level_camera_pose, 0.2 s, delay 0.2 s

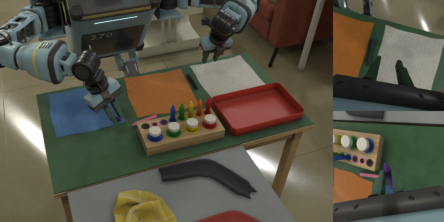R -150 858 929, 38 92 -7, -71 24 -67, 15. L 183 861 1277, -13 94 32, 94 1 35, 37. Base. Camera 1731, 1 67 75, 100 -1 0
R463714482538592493429524433015 L546715569487594532594501535037 B500500500

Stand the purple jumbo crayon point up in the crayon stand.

R472712485555582486444524421010
